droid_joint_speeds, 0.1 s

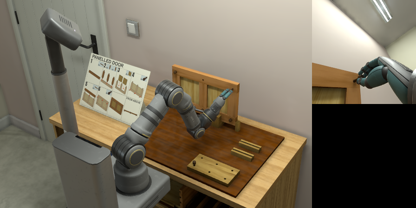R joints 15 45 7 110 10 -101 30, 604 -113 228, 100 -4 7, -8 -54 84, 6, tips 13 31 105, 20 50 105, 5 50 106. Torso joints 574. Base. Camera -887 -927 1269, 65 53 -54, 60 -80 -6

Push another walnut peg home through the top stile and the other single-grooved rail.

[-0.12, 0.13, -0.34, -0.17, -0.35, -0.14, -0.36, 1.00, 0.000, 0.000, 0.000, 0.000, 0.000, 0.000, 0.000, 0.000, 0.000, 0.000, 0.000, 0.000, 0.00]
